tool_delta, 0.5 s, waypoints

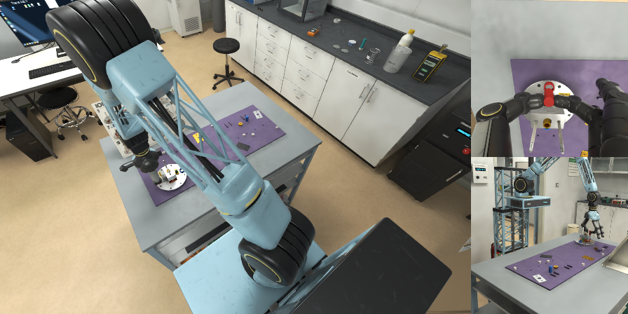R -367 832 524, 0 100 0, -53 0 85, 12, tips 0 -20 157, 30 95 176, 0 15 159, -30 95 176. Base. Camera 913, 0 79 61, 100 0 0

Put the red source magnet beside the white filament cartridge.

R498501519500500500488t500508496i500500500m500487493r500500500 B500500500
